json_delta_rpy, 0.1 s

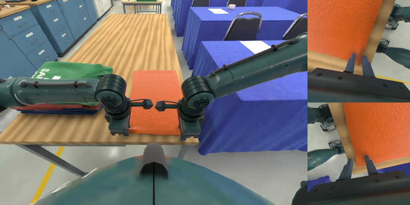R 329 -104 818, 6 -2 -100, 100 1 6, 36. L 340 101 815, 7 1 -100, -100 1 -7, 21. Base. Head 0 48. Camera 108 0 1223, 67 0 -74, 0 -100 0

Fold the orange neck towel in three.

{"left": {"position": {"x": 0.8, "y": -0.1, "z": -1.0}, "grip": 0.14}}
